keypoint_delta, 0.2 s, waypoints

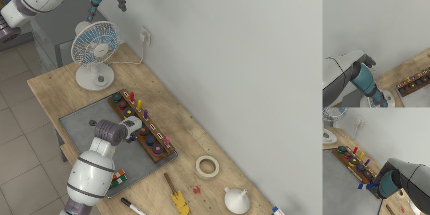R 14 1203 746, 12 99 5, 63 -12 77, 3, tips 22 42 154, 24 73 155, 9 56 79. L -116 790 1045, 0 100 0, -80 0 -60, 119, tips 21 14 152, 30 -130 154, 6 -130 154. Base. Camera 1371, 9 79 60, 99 -12 0

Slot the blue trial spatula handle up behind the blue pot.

R524500511523496521507495519t501509498i501491497m500500500 L500500500500500501500499501 B500501500
